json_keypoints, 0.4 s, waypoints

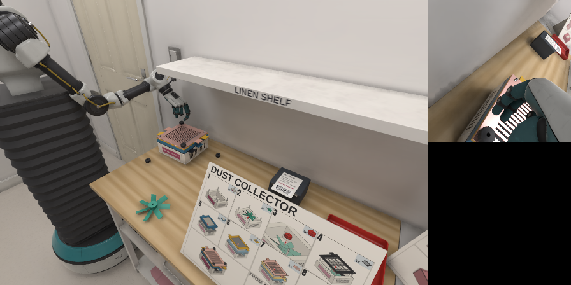R 523 -336 140, 0 -1 -100, 37 -93 1, 40, tips 15 19 124, 23 74 125, 7 74 125, -10 41 66, -21 39 60. Base. Camera -13 -1216 647, 55 63 -55, 75 -66 -1
{"arm": {"points": [522.8, -335.0, 260.2, 511.7, -308.1, 140.0, 534.0, -363.4, 140.4], "thumb": [14.8, 19.3, 123.9], "index": [23.5, 74.1, 125.1], "middle": [6.5, 73.8, 125.2], "ring": [-9.8, 40.5, 66.3], "little": [-21.4, 38.8, 59.8]}, "base": [0.0, 0.0, 0.000]}

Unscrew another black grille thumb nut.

{"arm": {"points": [521.3, -333.7, 254.2, 510.5, -307.4, 134.0, 532.3, -361.5, 134.4], "thumb": [14.9, 19.6, 123.9], "index": [24.2, 72.5, 125.1], "middle": [6.5, 73.7, 124.5], "ring": [-9.9, 40.8, 65.8], "little": [-21.2, 38.8, 59.8]}, "base": [-0.3, -0.1, 0.001]}
